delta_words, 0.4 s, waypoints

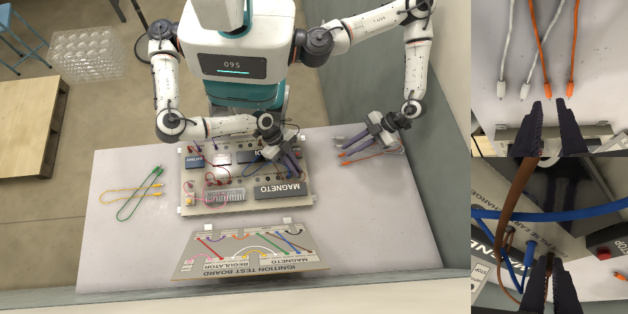R 153 961 307, 50 72 -48, 69 0 72, 10. L 353 970 393, -58 79 -20, 31 0 -95, 21. Base. Camera 1017, -8 93 36, 100 9 0

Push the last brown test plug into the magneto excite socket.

R down 6 tipaway 1 tipleft 1 close 10 L right 1 down 17 near 1 tipaway 1 B500500500
